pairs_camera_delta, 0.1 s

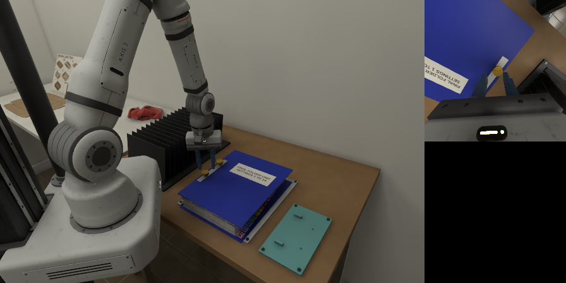R -19 80 907, 7 87 48, -100 5 5, 34. Base. Camera 609, -8 -87 -49

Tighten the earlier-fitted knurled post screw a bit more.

position x=-5 y=+6 z=-4 rotation rx=-2.2 ry=-24.1 rz=-13.7 | base forward=+0 left=+0 turn_left=+0.0
